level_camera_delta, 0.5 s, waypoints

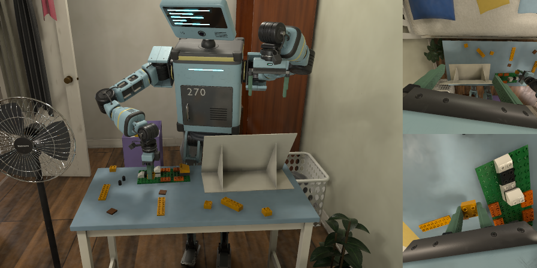R -232 753 1362, 0 100 -1, 6 1 100, 31. L 237 316 1172, 0 100 0, -99 0 16, 110. Base. Camera 828, 0 38 93, 100 0 0

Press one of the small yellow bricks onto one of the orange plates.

R537489653500482500469 L500500500 B500500500
